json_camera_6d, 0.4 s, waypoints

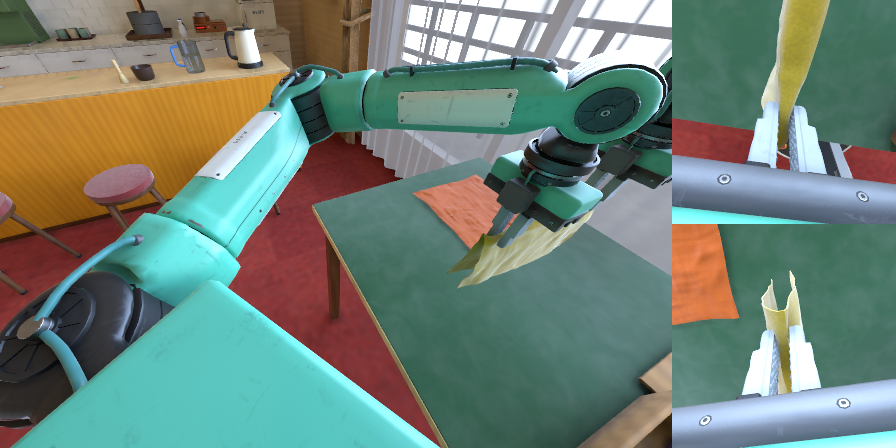R 463 -42 449, 1 69 72, 40 65 -64, 10. L 266 19 393, 1 69 72, 41 66 -64, 10. Base. Camera 533, 0 -70 -72
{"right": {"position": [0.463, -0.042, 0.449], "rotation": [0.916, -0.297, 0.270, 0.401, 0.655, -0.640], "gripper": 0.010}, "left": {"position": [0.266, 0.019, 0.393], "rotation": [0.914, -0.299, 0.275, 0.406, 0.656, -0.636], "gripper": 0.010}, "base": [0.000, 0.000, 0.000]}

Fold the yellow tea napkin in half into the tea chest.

{"right": {"position": [0.430, -0.042, 0.448], "rotation": [0.916, -0.296, 0.272, 0.402, 0.656, -0.639], "gripper": 0.006}, "left": {"position": [0.232, 0.018, 0.391], "rotation": [0.913, -0.297, 0.278, 0.407, 0.656, -0.635], "gripper": 0.005}, "base": [0.000, 0.000, 0.000]}
